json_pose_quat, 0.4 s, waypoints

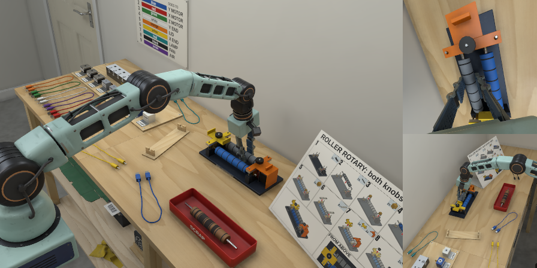R 777 11 52, 21 1 -98, -98 -3 -21, 28. Base. Camera -72 -739 888, 54 63 -56, 77 -64 2
{"arm": {"position": [0.777, 0.011, 0.052], "rotation": [0.075, -0.714, 0.693, -0.073], "gripper": 0.028}, "base": [0.000, 0.000, 0.000]}

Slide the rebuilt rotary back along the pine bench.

{"arm": {"position": [0.781, 0.012, 0.056], "rotation": [0.089, -0.704, 0.699, -0.085], "gripper": 0.000}}
